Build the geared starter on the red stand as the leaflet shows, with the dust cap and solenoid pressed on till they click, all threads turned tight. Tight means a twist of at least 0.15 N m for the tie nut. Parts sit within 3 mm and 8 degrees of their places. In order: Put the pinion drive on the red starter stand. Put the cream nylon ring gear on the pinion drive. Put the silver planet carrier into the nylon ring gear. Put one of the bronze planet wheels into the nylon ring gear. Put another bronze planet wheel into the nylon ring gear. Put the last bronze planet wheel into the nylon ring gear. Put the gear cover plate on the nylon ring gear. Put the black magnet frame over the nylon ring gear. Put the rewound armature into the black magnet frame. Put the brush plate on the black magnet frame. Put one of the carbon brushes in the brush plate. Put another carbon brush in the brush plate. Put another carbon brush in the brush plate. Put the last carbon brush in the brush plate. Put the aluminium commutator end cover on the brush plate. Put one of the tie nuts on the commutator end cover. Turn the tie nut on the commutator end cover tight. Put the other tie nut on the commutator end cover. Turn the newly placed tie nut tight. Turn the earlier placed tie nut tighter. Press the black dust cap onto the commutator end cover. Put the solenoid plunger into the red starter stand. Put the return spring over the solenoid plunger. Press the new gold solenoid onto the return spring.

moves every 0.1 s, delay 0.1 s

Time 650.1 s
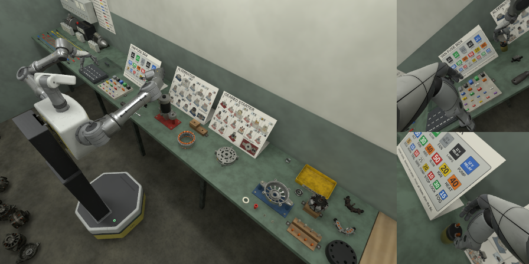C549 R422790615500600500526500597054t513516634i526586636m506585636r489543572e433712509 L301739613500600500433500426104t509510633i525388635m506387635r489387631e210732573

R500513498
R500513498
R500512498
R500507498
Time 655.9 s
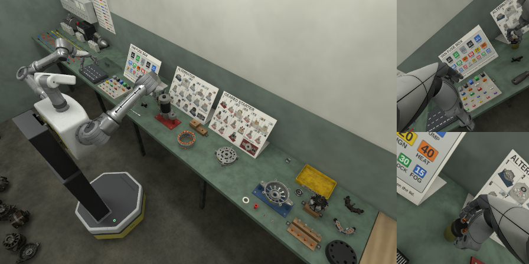C549 R426798598500600500569500572050t513518634i526584636m506583636r489543571e429698509 L301739613500600500433500426104t509510633i525388635m506387635r489387631e210732573

Rr500500501
hold
R500498498
R500491498
R500482499
R499478499
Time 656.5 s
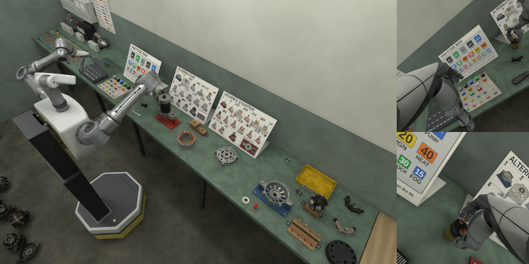C549 R426795598500600500569500572050t513518634i526584636m506583636r489544571e429697509 L301739613500600500433500426104t509510633i525388635m506387635r489387631e210732573

R500477498
R501479498
R500483498
R500490499
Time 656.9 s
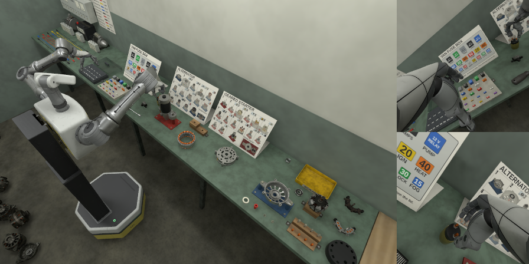C549 R426786597500600500569500572050t513518634i526584636m506583636r489544571e429692506 L301739613500600500433500426104t509510633i525388635m506387635r489387631e210732573

R500496499
hold
hold
R500499498501497501500t500499500i500501500m501502500
R501499498502493502500t499495500i500505500m501505500
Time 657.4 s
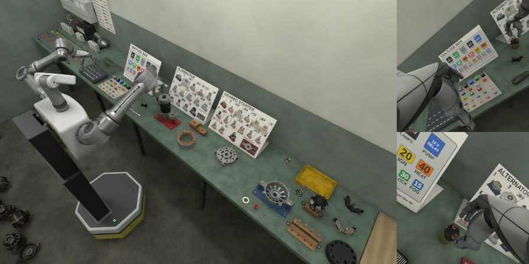C549 R426785598500600500569500572050t513518634i526584636m506583636r489544571e430691505 L301739613500600500433500426104t509510633i525388635m506387635r489387631e210732573

R501499498502490502500t499494500i500506500m500507500
R501499498502489503500
R501499498503489504500
R501499498503490504500
